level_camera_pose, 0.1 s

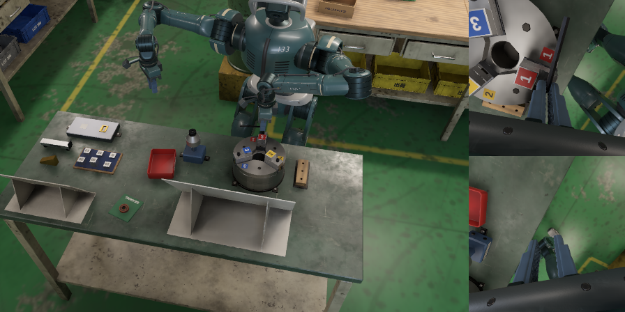R -318 1121 1342, -1 100 -1, -50 1 87, 22. L 116 1154 1160, -2 100 1, 2 -1 100, 5. Base. Camera 1326, 1 75 66, 100 -1 0
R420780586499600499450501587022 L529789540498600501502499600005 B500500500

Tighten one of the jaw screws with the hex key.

R421780586 L529789540500600501508499600000
